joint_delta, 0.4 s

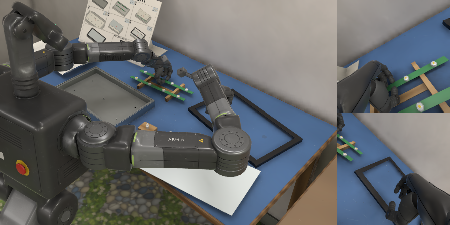R joints 97 65 -87 109 -117 68 -128, 540 -311 108, 0 0 -100, 100 -6 0, 12, tips 18 28 106, 17 66 108, 6 43 74, -10 40 66, -21 39 59. L joints 87 7 -88 50 60 -53 51, 704 5 12, -1 -14 -99, -100 5 0, 3, tips 17 -34 106, 18 -59 108, 6 -44 69, -9 -40 61, -21 -40 55. Torso joints 214. Base. Camera -464 -760 971, 66 42 -63, 54 -84 0

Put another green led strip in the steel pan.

R503468493496489505532499t500500500i500500501m500500500r500500500l500500500 L521512511523508473499497t500497499i500503499m500500498r500499498l500500499
